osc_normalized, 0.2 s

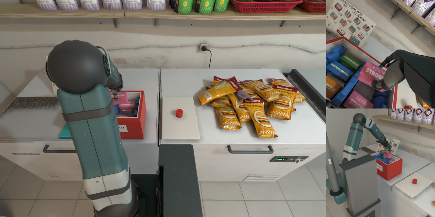R 196 -537 277, 16 -3 -99, 0 -100 3, 27, tips 12 17 124, 16 74 125, 6 45 63. Base. Head -90 48. Camera -60 94 865, 0 -67 -74, -100 0 0

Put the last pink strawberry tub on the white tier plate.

[-0.078, 0.007, -0.084, -0.009, 0.026, 0.016, 0.75, 0.000, 0.000, 0.000, 0.000, 0.000, 0.000, 0.000, 0.000, 0.000, 0.000, 0.000, 0.000, 0.000, 0.000]
